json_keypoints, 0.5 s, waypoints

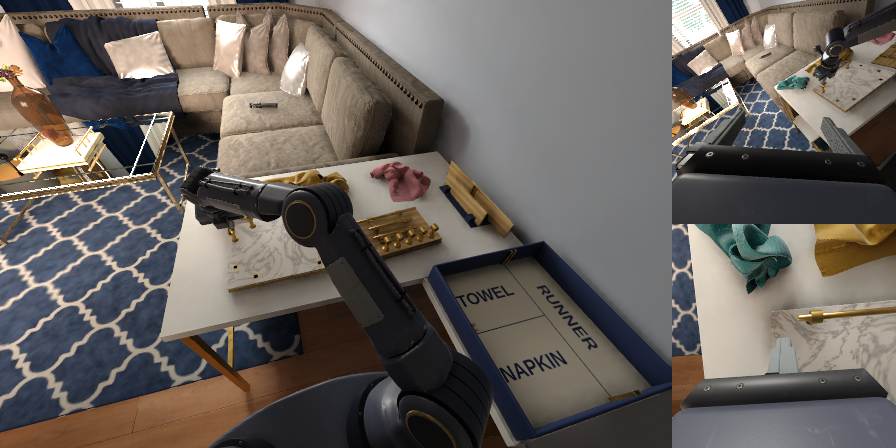R 651 98 88, 36 -3 -93, -8 -100 0, 0. L 376 443 371, 81 -41 -42, -56 -73 -38, 110. Base. Head -19 47. Camera 45 -25 669, 64 -22 -74, -33 -94 0
{"right": {"points": [607.8, 101.7, 199.8, 651.9, 108.4, 87.9, 650.2, 88.4, 87.8]}, "left": {"points": [278.4, 491.9, 421.5, 339.3, 395.7, 346.3, 412.5, 490.9, 396.1]}, "base": [0.0, 0.0, 0.000], "head": [-0.335, 0.828]}

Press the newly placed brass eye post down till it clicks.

{"right": {"points": [607.4, 101.5, 177.2, 650.1, 107.8, 64.8, 648.4, 87.5, 64.9]}, "left": {"points": [277.8, 491.8, 421.9, 338.8, 395.6, 346.7, 411.9, 490.8, 396.6]}, "base": [-0.2, 0.0, 0.000]}
